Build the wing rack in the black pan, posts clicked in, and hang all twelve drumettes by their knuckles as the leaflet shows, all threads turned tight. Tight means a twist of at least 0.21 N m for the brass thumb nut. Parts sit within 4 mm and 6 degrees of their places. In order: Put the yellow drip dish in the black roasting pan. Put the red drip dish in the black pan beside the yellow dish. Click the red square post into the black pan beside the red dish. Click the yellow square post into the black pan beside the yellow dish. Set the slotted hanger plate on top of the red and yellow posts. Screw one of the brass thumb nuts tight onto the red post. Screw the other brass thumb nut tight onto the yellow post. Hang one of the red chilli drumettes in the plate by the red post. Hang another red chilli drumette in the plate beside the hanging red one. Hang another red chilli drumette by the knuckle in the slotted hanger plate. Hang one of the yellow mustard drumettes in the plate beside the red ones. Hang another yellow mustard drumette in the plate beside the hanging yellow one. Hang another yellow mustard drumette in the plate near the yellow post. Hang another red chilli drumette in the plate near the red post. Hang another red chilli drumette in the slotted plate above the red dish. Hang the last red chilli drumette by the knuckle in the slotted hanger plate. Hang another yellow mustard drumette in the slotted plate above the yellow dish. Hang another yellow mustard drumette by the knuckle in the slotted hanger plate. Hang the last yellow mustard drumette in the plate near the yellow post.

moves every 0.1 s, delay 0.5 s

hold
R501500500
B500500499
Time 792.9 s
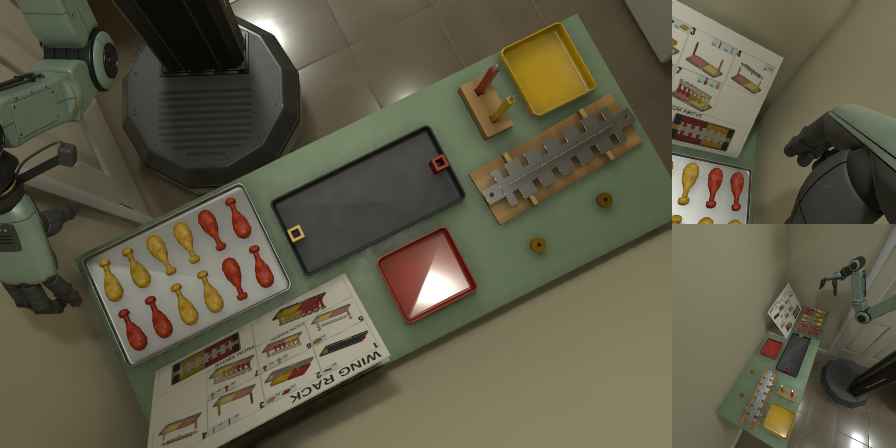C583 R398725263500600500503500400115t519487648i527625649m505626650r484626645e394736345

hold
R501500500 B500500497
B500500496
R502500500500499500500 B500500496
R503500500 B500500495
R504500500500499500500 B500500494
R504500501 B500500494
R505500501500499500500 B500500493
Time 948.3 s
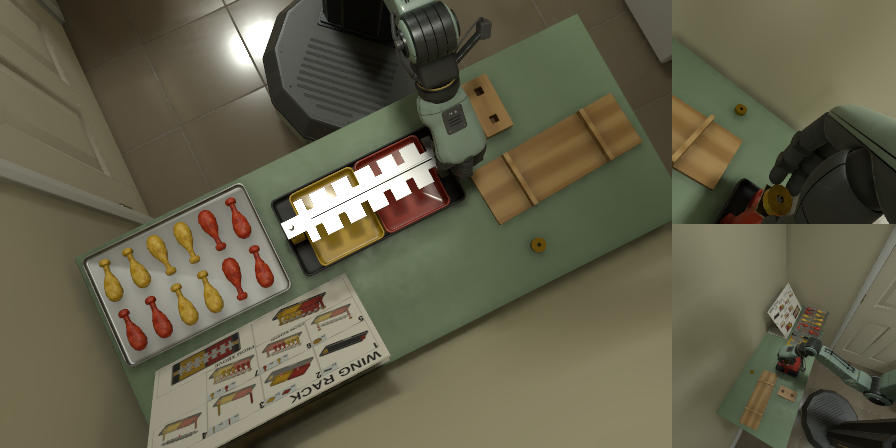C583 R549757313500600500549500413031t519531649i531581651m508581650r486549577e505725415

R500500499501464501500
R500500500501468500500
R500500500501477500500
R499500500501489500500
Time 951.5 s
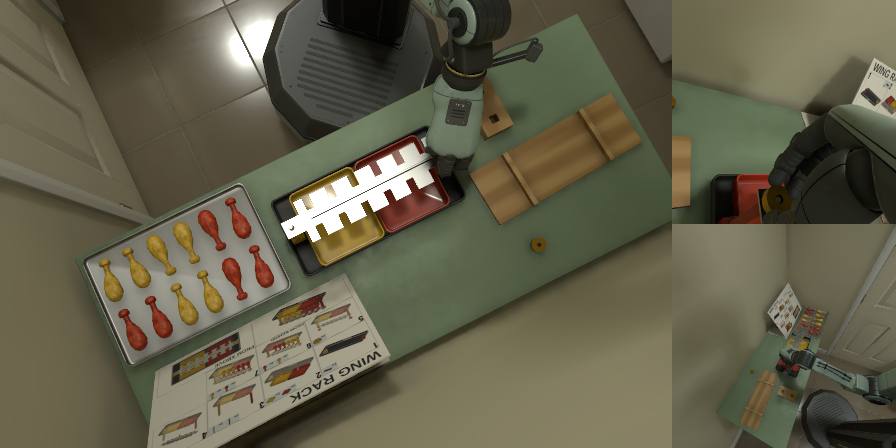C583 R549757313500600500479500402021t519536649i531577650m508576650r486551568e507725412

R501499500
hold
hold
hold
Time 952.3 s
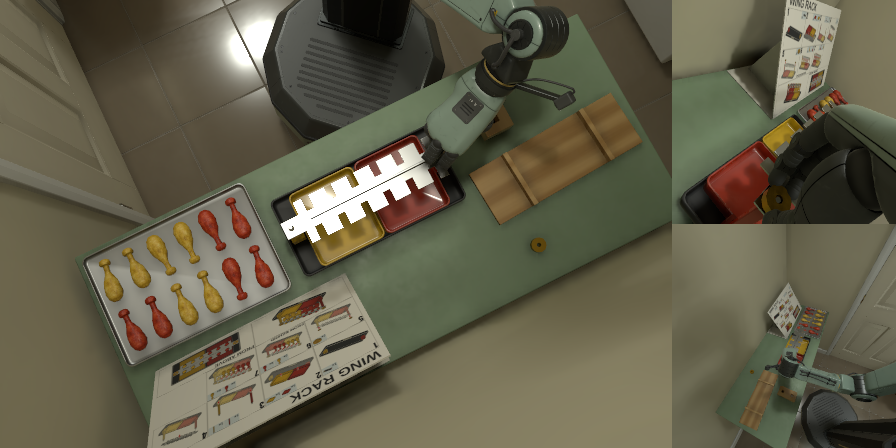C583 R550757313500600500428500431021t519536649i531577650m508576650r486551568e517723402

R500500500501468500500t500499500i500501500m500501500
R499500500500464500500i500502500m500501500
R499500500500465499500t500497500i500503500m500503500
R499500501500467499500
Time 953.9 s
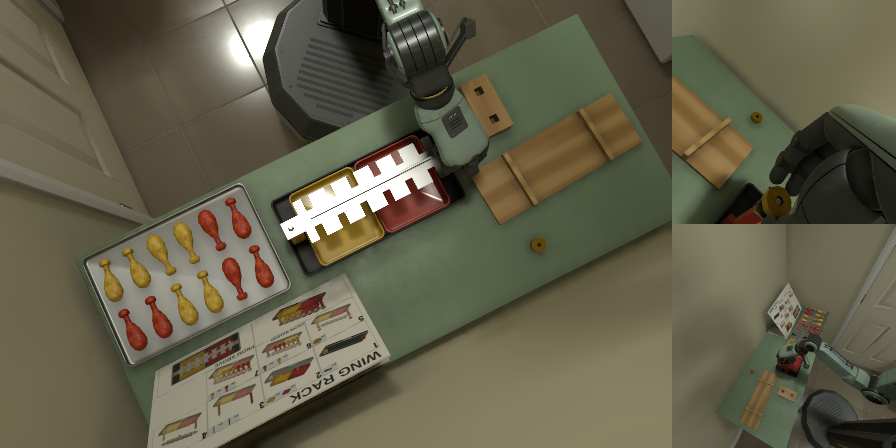C583 R549757313499600500564500423031t519531649i531581650m508581650r486548579e505725413

R500500499501468500500
R500500500501477500500
R500500500501489500500
R500500501
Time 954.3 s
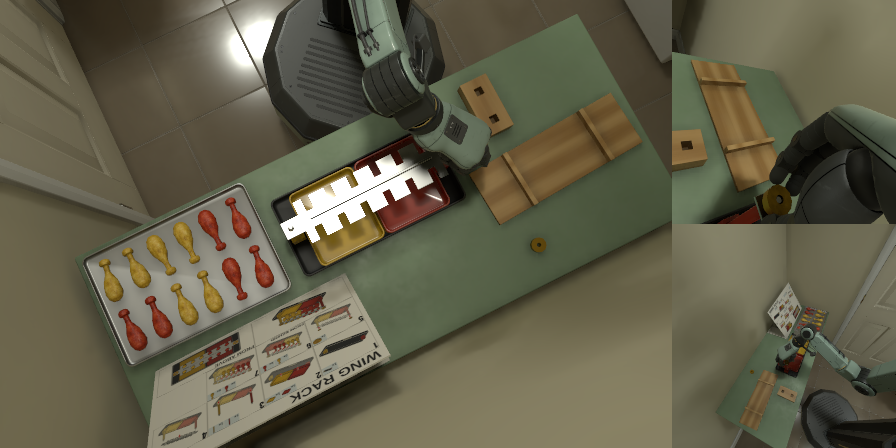C583 R549757313499600500595500468030t519532649i531581650m508581650r486549579e507724401

R500499501500500501500
hold
hold
Rt500504500i499496500m500496500
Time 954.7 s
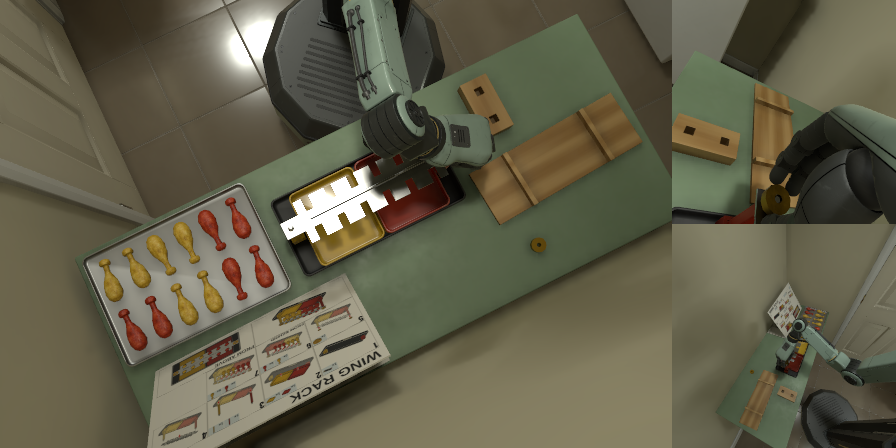C583 R549757312500600500600500509030t519532649i531581650m508581650r486549580e508721387

R499501499500502500500t500506500i499495500m500494500
R499501500500504500500i500494500m500494500
R500500500500507500500t500501499i500499499m500499499
R500500500500515500500t501505499i500497499m500498499r500500499
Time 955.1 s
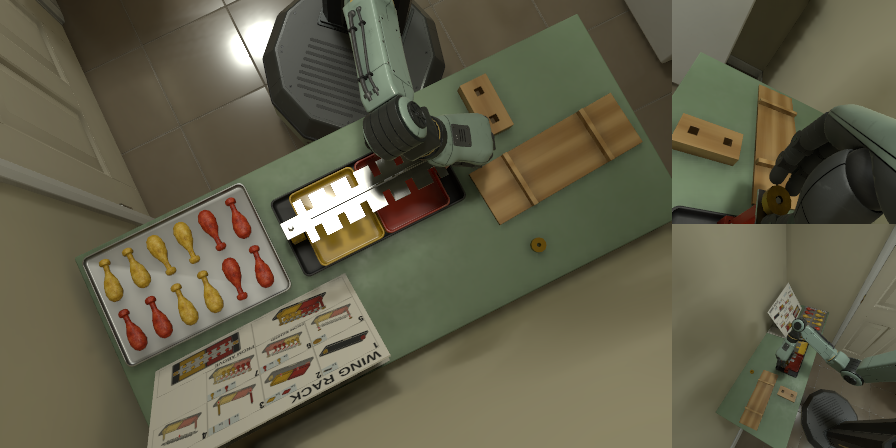C583 R549757312499600500599501510030t519532649i531581650m508581650r486549580e509720386

R499500501500524500500t502509498i499496499m500496498r500500496
R499500501500531500500t502509498
R500500502500536500500t503509498i499495499r500500496
R501500502499538500500t503509497i499494498m500496498r500500497
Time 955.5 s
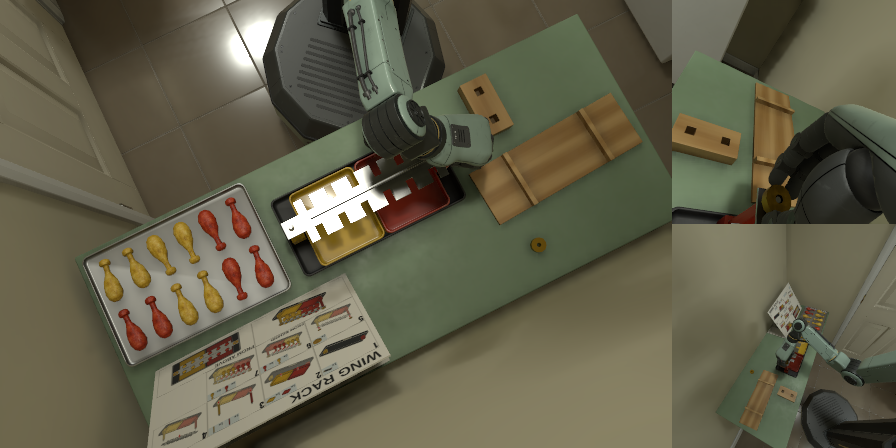C583 R549757312499600500600501506023t519535649i531578651m508577651r486549580e508721387

R501500501499537500500t503510497m500495498r500500497
R500500500499535500500r500501497
R500500500499534500500r500501497
R501499501499532500500r500501497
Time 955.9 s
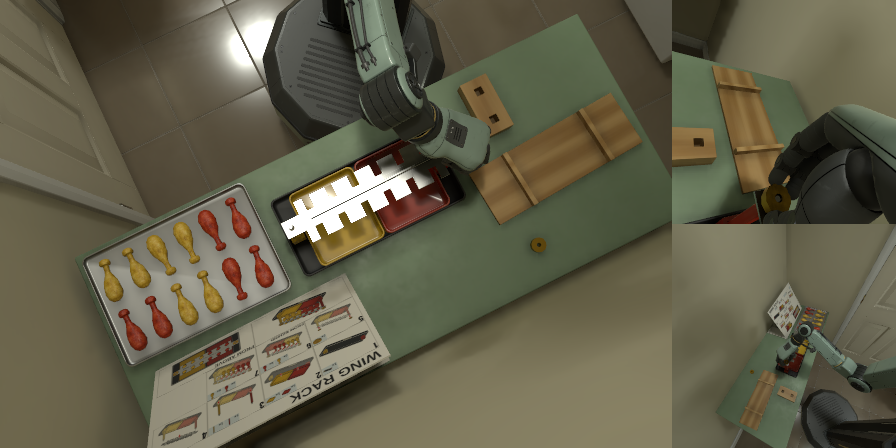C583 R549757312499600501595501467022t518536649i531578650m508576650r486549576e507723396

R501499501499530500500
R501500500500530500500t504510498r500501497
R501500500500531500500
R501499500500531501500t506510498r500501498
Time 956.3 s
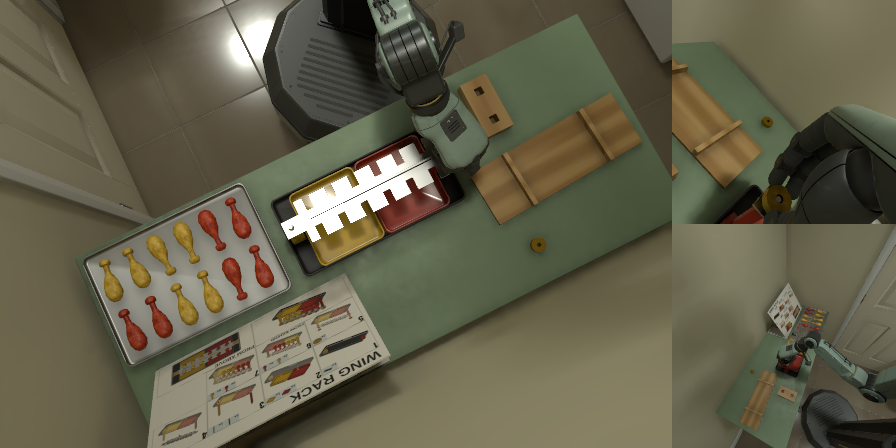C583 R549757313500600501563501423021t518536648i531577650m509576650r486549572e506725411

R502500500500532501500
R502500500500534500500
R502500500500535500500t508510498m499497499r500501500
R502500500500537501500
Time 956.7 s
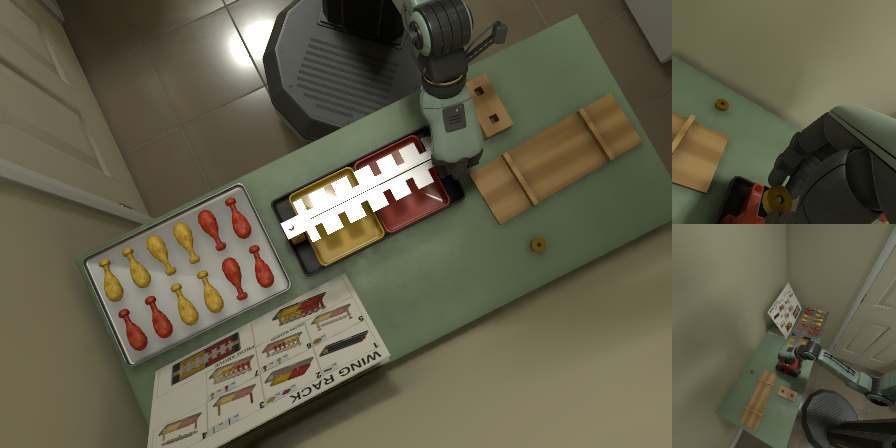C583 R549757313500600501521501402021t517536648i531577650m509576650r486550569e505725416

R502500500501535501500
R502500499501531500500
R501500499501521500500
R500500500501509501500
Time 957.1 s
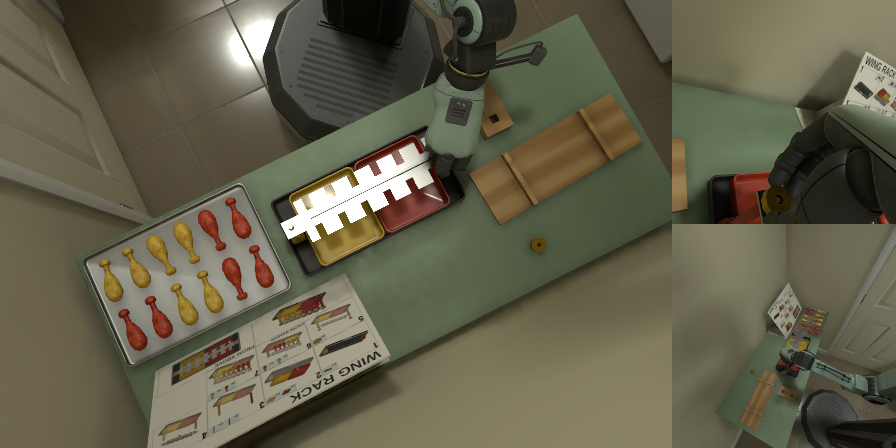C583 R549757313500600500472500404021t517536648i531577650m509576650r486551568e507725413

hold
Rm500493498
Rt502510497i499497499m500494498
Rt500505499i499499500m500497499
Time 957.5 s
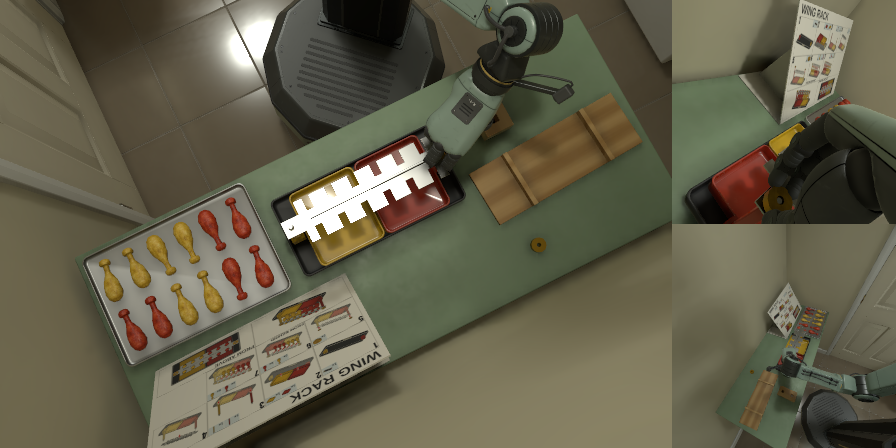C583 R550757313500600499431500428022t519536649i531576649m508577650r486552568e515724403

R499500501500498500500t499500500i500501500m500501500
R499500501500490499500t499499500
R499501501500480499500i500501500m500501500
R499501501500472500500t500499500i500501500m500501500
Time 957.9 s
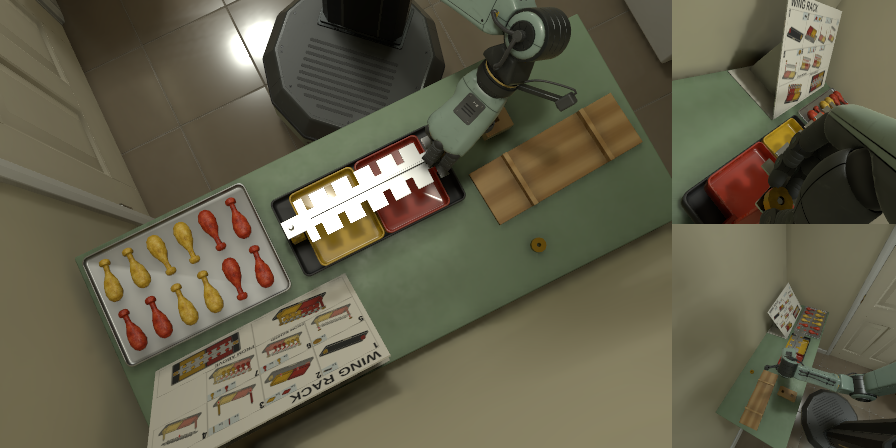C583 R550757313499600500428500431022t522536649i531576649m508577650r486552568e517723401

R499500500500468500500t500498500i500502500m500502500
R499500500500466499500t500497500i500502500m500503500
R499500500500466499500t500498500m500502500
R499499500499469500500t499499500r500499503
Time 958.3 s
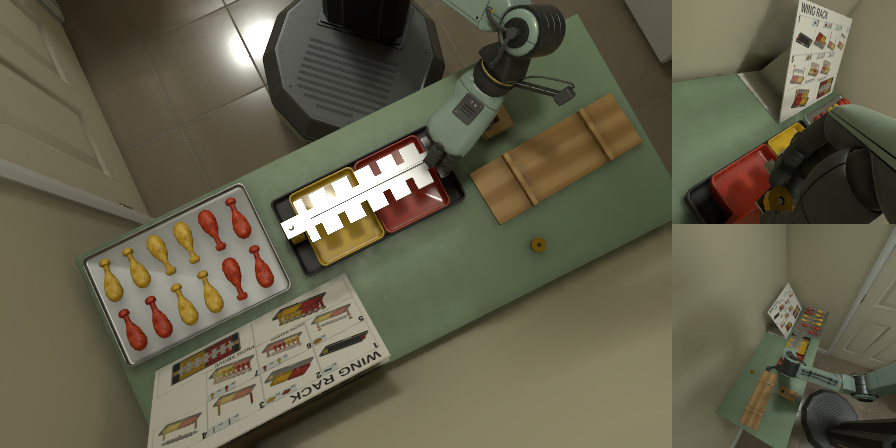C583 R550757313500600500436500423024t521534649i531577650m508578650r486552568e516724403

R500499500499473500500r500497507
R500500500500482499500t499500500r500497508
R500500499500493499500t499500500r500498507
Rr500499505
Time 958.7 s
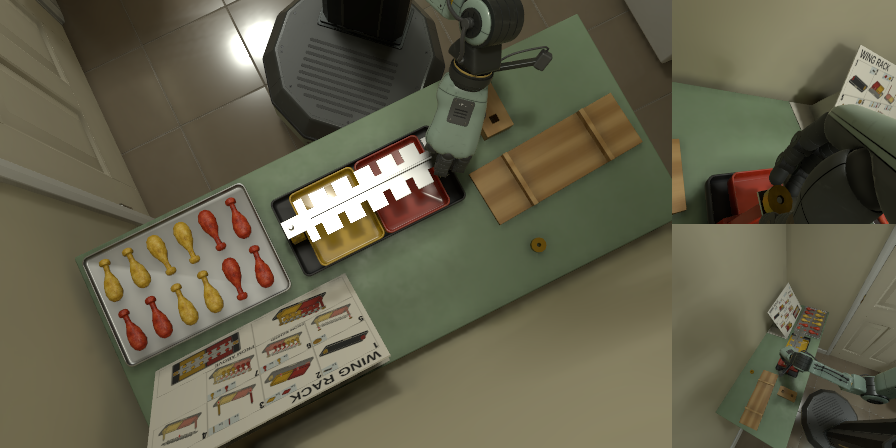C583 R550757313500600501479501402029t521532649i531580650m508581650r486552568e508725411

R500500500
Rt500501500m500499500r500500502
Rt500505500i500497501m500495500
R500500501t500506500i500496501m500494500
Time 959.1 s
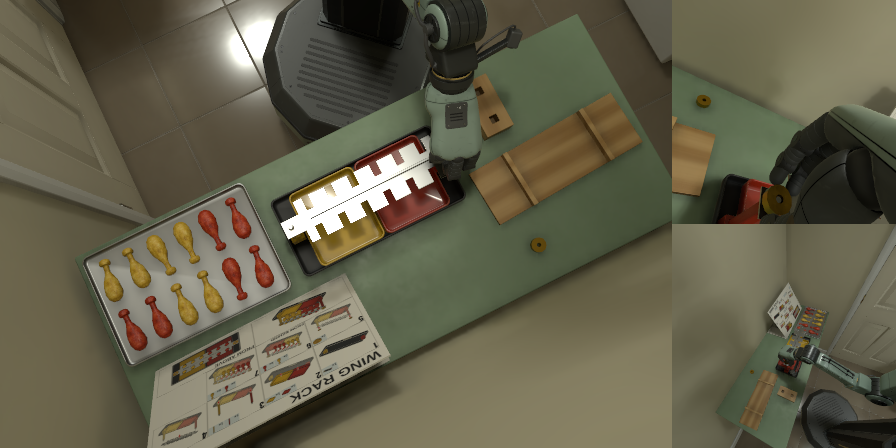C583 R549757313500600501513501401030t520532649i531580650m508581650r486549575e505725416

Rt500505500i500495500m500494500
R500500500500501500500t500502499i499497499m500499499
Rt501516495i498491497m500493496r500500498
R500500501500501500500t503530489i498485495m499486494r500500496
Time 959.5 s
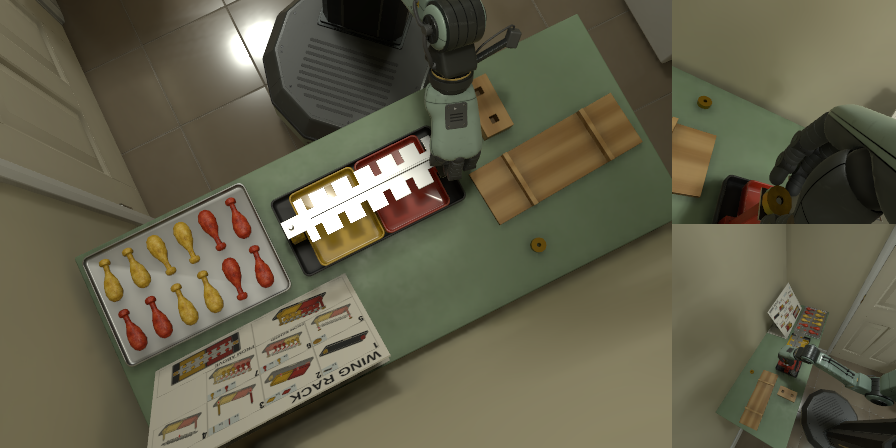C583 R549757313500600500513500401029t520532649i531580650m508581650r486548579e505725416

R500500501500502500500t504538484i497481493m499483492
R500499500500504500500t504536485i497481493r500500496
R500499500500508500500i497480493m500483493r500500497
R500499500500513500500t503532488i497482494m500485494r500500497
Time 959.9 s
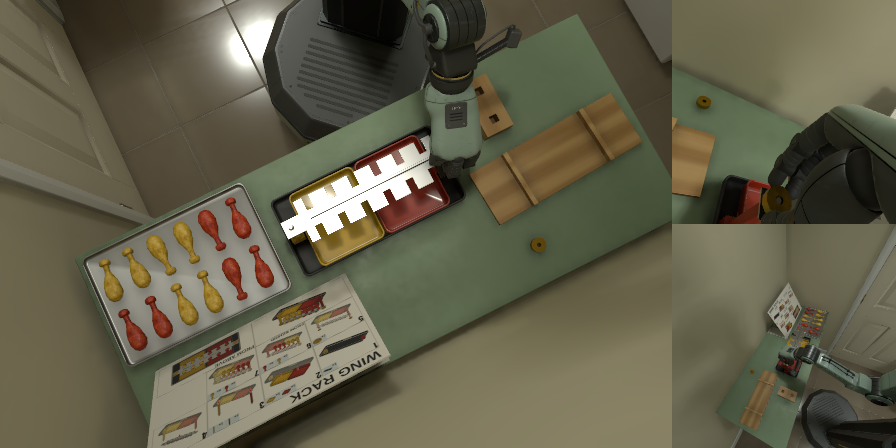C583 R549757313500600500512500401023t520534649i531577650m508577650r486548580e505725416

R500499500500518500500t503525492i498486496m500489496r500501497
R500499500500521500500m500488495r500501497
R500499500500522500500r500501497
R500500500500521500500t508529489i497486495m499485493r500501497
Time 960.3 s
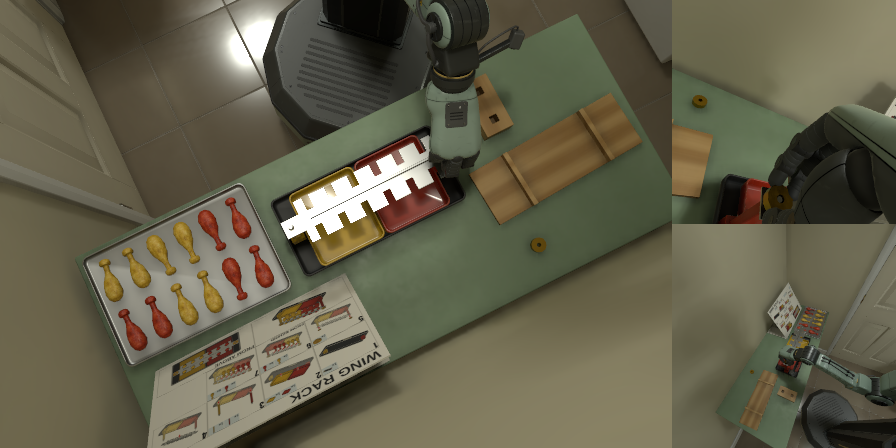C583 R549757313500600500507500400019t520538648i531576650m507575649r486548575e505725416

R500500500500521501500t510532487i496485494m499483492
R500499500501522501500t512536485i496484494m499481492r500501498
R500499500501522500500r500502499
R499499501500522500500t513535486
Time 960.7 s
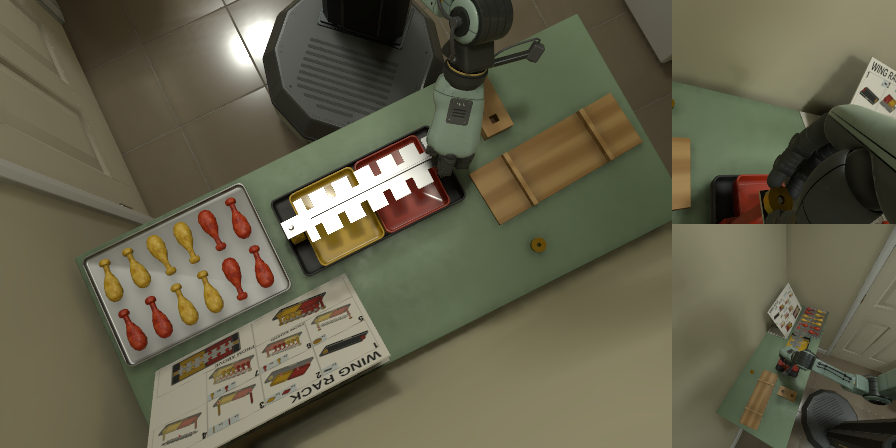C583 R550757313500600500479500402019t515537648i532575650m508576650r486549571e506725413

R499499501500520500500t515536485m498480491
R500499501501515500500
R500499501501509500500t517536485i496483494
hold
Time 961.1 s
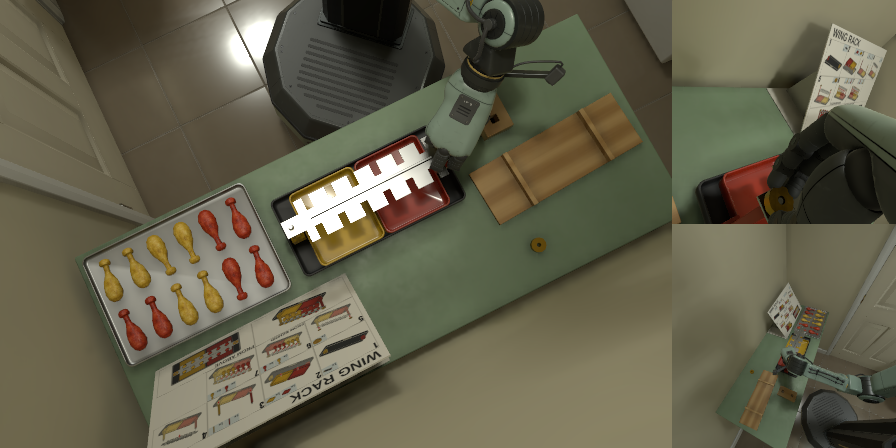C583 R550757313500600500449500414018t513538648i531574650m509577650r486551568e511725408

R502499499500501500500t516535485i496479492m500486493
hold
R501500500
hold
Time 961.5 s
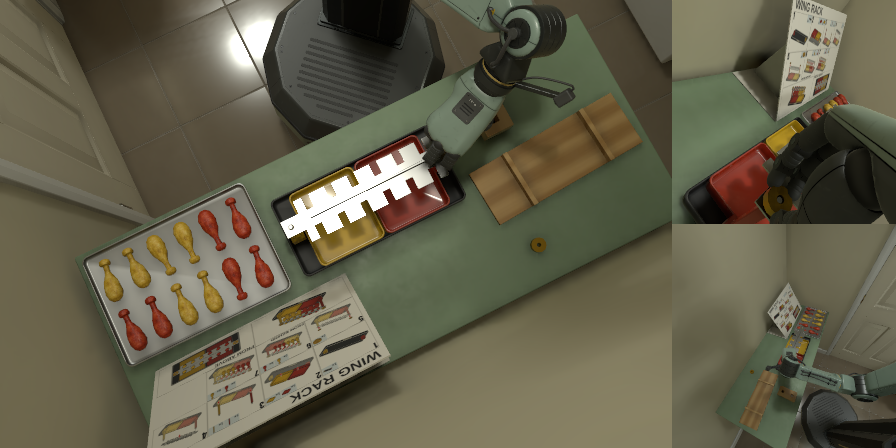C583 R550757313500600500429500429017t513539647i532576650m507574649r486552567e516723403

Rt516535485
hold
hold
Rt510520494i497487496m499493497
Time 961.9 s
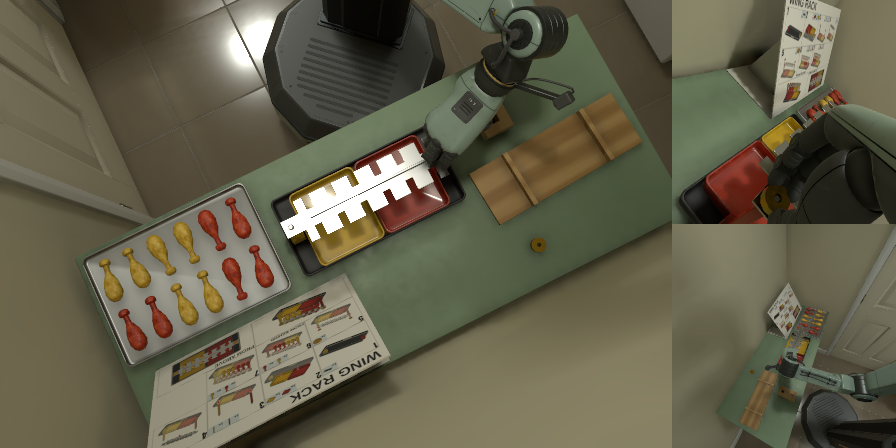C583 R549757313500600500428500431017t515539648i532576650m508573649r486552567e517723402

Rt501502500i500499500m500499500
Rt500499500i500501500m500501500
hold
Rt501500500m500501500
Rt501500500i500501500
Rt501496500i500504500m500504500
Rt503494500i499504499m500506500r500498505
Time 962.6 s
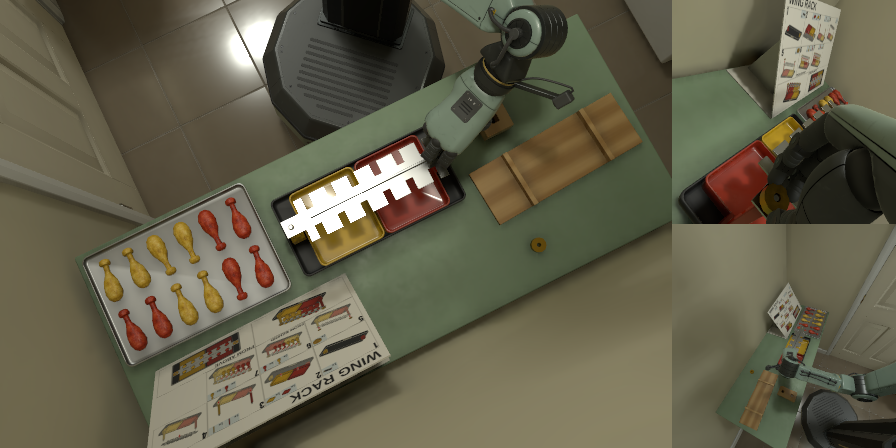C583 R549757314500600500428500431019t515537648i532578651m508574649r486552567e516723402

Rt504495500i499502499m500507500r500497508
Rt503498501i499499500m500506501r500497508
Rm501506501r500499506
Rt501501500m501505502r500500504
Rr500500503
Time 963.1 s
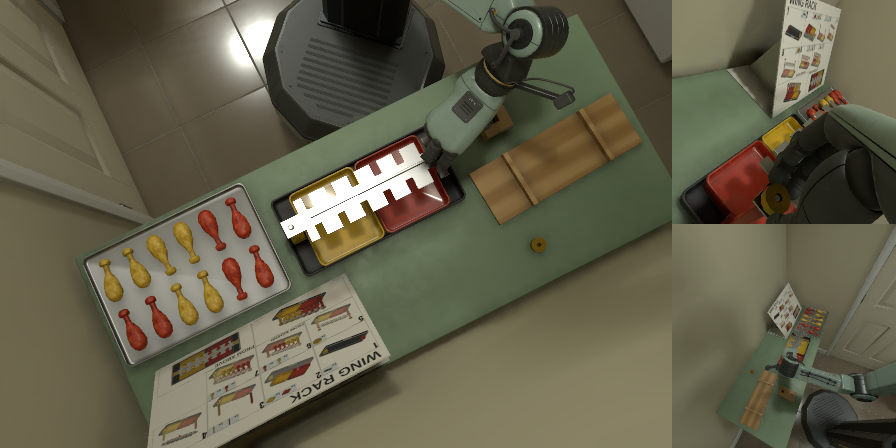C583 R550757313500600500428500431026t516534648i532581651m508577649r486552568e517723402

R499501499m500505502
hold
Rm500505502
hold
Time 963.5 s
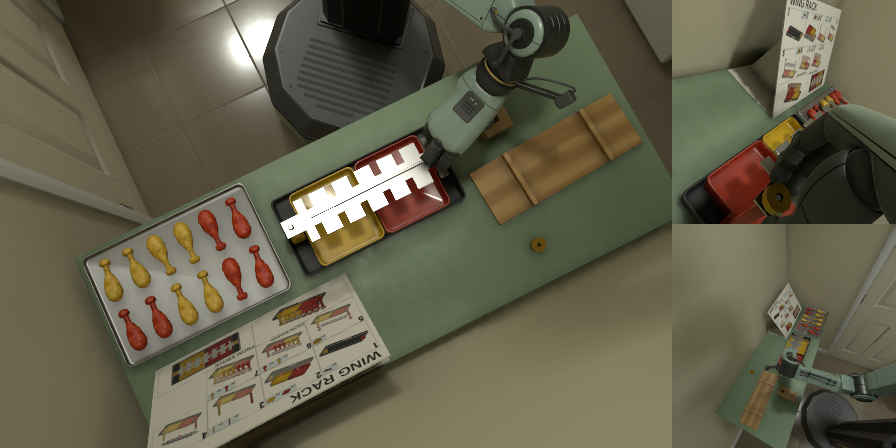C583 R550757314500600500428500431031t519531649i531581650m508581649r486549577e517723402

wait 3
R500501499500498500500
R500501498500495500500m500506502
R500501499501486499500
R499501499501476499500
R498501499500470499500
R498500500500467499500m500502501
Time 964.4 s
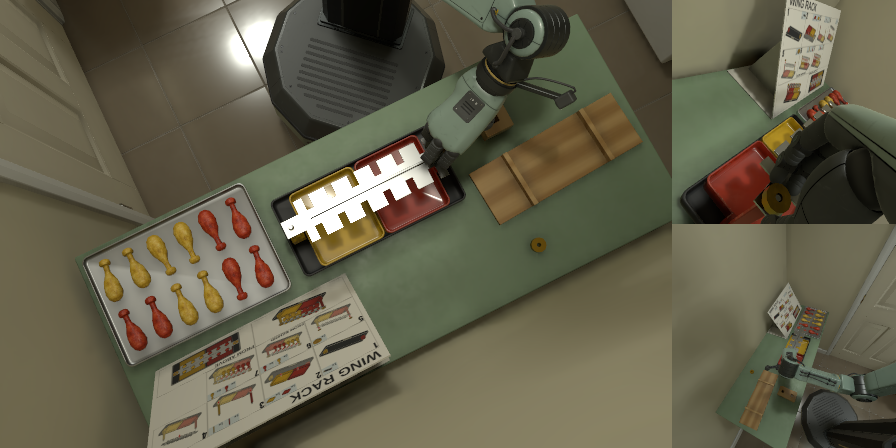C583 R550757314500600500428499431030t520532648i531581650m508581649r486548579e517723402

R499499501499465500500m500497499
R499500500499466500500m500495499
R499500500500471499500
R500499500500476499500m500497499
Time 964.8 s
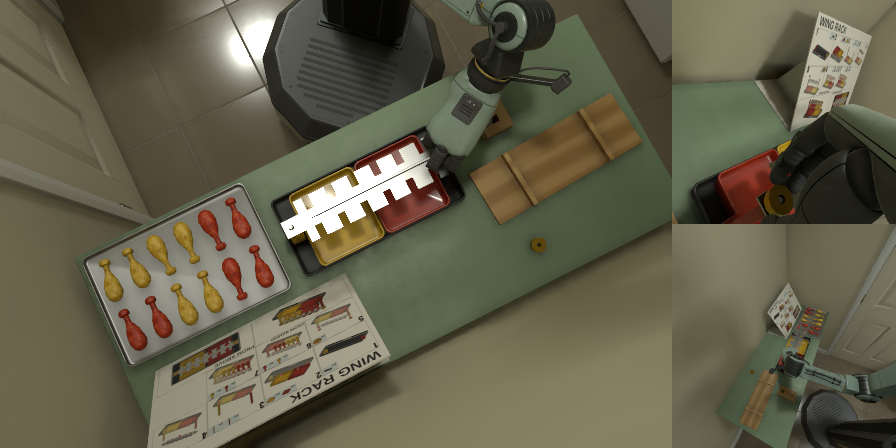C583 R550757313500600501448500414033t520532648i531581650m508586651r486548579e513724405

R500500500499486499500
hold
hold
Ri500497499m500498500
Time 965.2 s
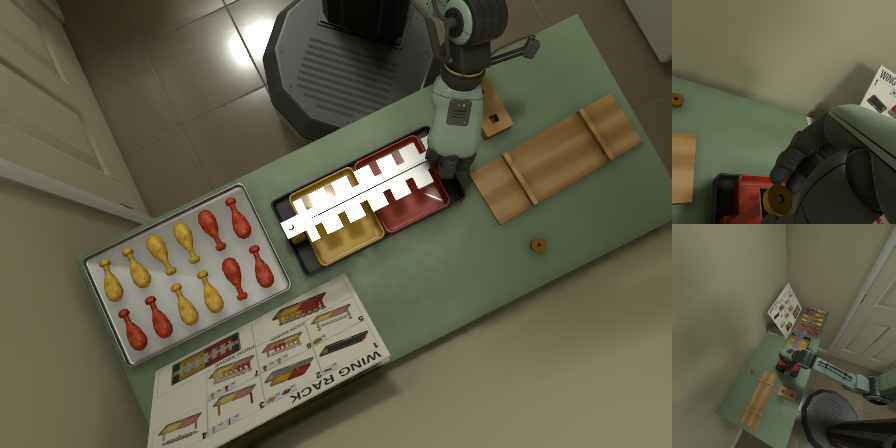C583 R549757313499600501496500400031t520532648i531581650m508583651r486548579e506725414

Rt500504500i500494499m500495500
R500500499500501500500i500494500
Rt500504500m500499500
R500500501500501500500t500499500i499500500m500499500
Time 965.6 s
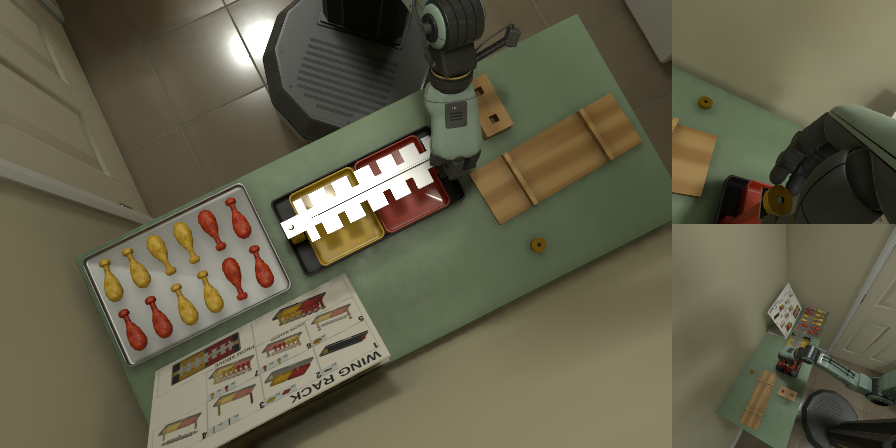C583 R550757313500600500513500401030t520532648i531581650m508581650r486548579e505725416

R499500501500502500500t501513497i499495498m500493498r500500499
R499500500500503500500t502526492i498488496m499487495r500500496
R500500500500505500500t502525492i498487496
R500500500500510500500t503526491i498486495m499486494r500500496
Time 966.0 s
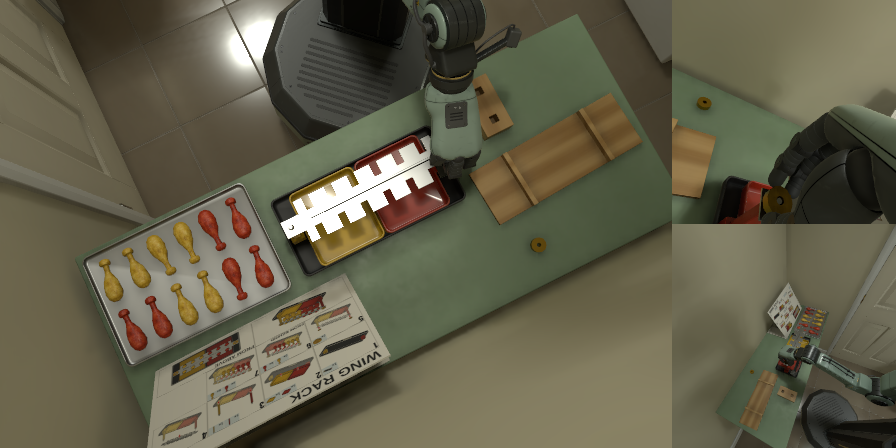C583 R550757313500600500512500401024t520534649i531576650m508577650r486548579e505725416

R500499500500516500500t504527490i498485495m499485494r500500497
R500499500500519500500t505531489i497484495m499483493r500500497
R500500500500521500500t507534486i497483494m499481491r500501497
R499500500501522500500t509535486r500501497
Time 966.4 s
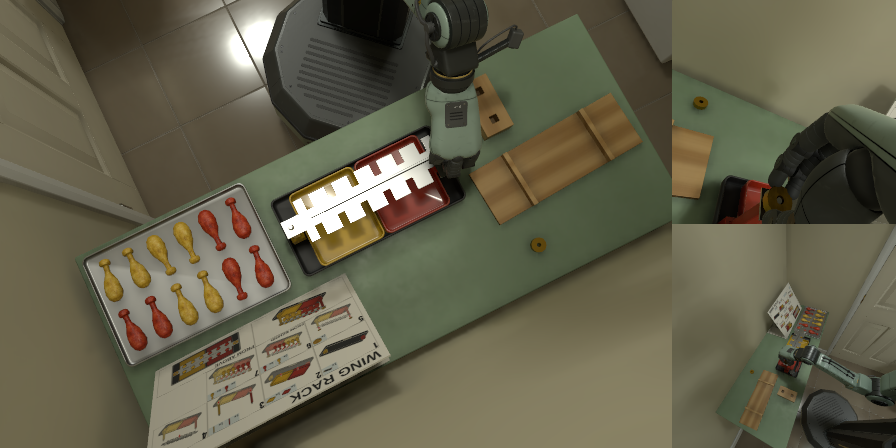C583 R550757313500600500509500400020t519537648i531576650m508576650r486549577e505725416

R499499500501522500500t512535486r500501497
R499499500500522501500r500501497
R499499500500522501500
R500499500501522500500t515534486i495482493r500501498
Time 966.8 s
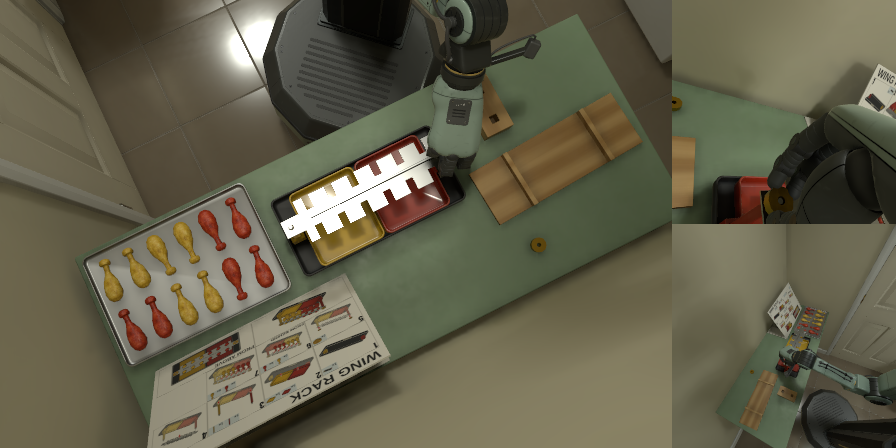C583 R550757313501600499485500401019t515537648i531574649m507576650r486549573e506725414

R501499500501522500500
R502500499500518500500t517534486i495480493m500487495r500501499
R502500500500513500500
R502499500501507500500
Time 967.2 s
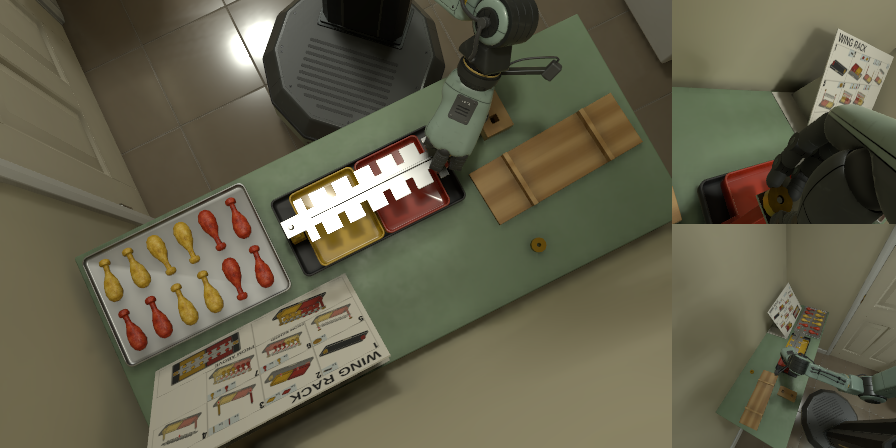C583 R550757313500600499454499411017t512538647i533574649m507575649r486550569e510725409

Rt518533486i495478492m500487494
hold
hold
R501500500500500500500
